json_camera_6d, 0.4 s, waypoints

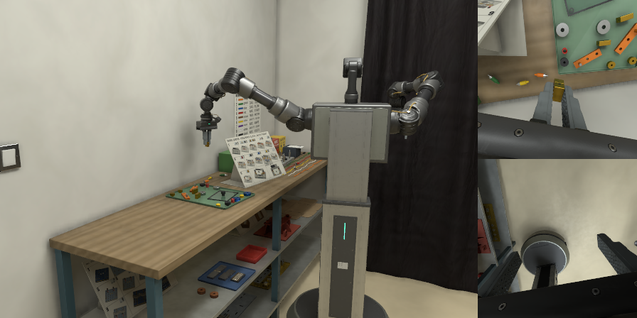R 939 -135 2373, 0 98 20, 97 5 -25, 110. L -176 -92 2184, 0 98 20, -78 12 -61, 14. Base. Camera 612, 0 -98 -20
{"right": {"position": [0.939, -0.135, 2.373], "rotation": [0.257, -0.198, 0.946, 0.967, 0.050, -0.252], "gripper": 0.110}, "left": {"position": [-0.176, -0.092, 2.184], "rotation": [0.622, 0.158, -0.767, -0.783, 0.125, -0.609], "gripper": 0.014}, "base": [0.000, 0.000, 0.000]}

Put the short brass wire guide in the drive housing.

{"right": {"position": [0.939, -0.135, 2.373], "rotation": [0.256, -0.198, 0.946, 0.967, 0.050, -0.251], "gripper": 0.110}, "left": {"position": [-0.126, -0.167, 2.250], "rotation": [0.403, 0.188, -0.896, -0.915, 0.087, -0.394], "gripper": 0.000}, "base": [0.000, 0.000, 0.000]}
